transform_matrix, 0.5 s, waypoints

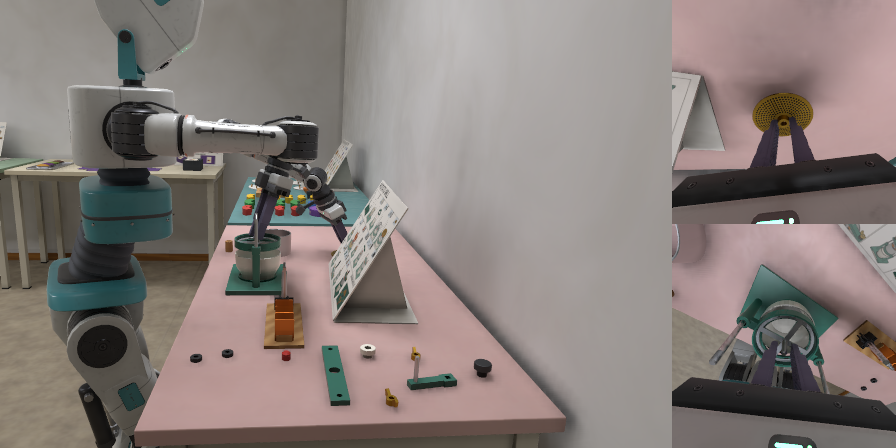R 356 -40 134, -33 -2 -94, 6 -100 0, 24. L 712 98 20, 46 -5 -88, 10 99 0, 20. Base. Camera -62 -1310 474, 45 87 -23, 89 -45 4
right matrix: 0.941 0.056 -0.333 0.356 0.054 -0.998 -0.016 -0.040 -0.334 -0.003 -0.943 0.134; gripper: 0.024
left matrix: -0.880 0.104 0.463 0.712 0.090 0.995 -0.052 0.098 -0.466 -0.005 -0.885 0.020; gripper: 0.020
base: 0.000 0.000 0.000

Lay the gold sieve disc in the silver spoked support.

right matrix: 0.951 0.066 -0.302 0.372 0.064 -0.998 -0.017 -0.068 -0.303 -0.004 -0.953 0.192
left matrix: -0.880 0.104 0.464 0.713 0.090 0.995 -0.052 0.098 -0.467 -0.004 -0.884 0.019; gripper: 0.010
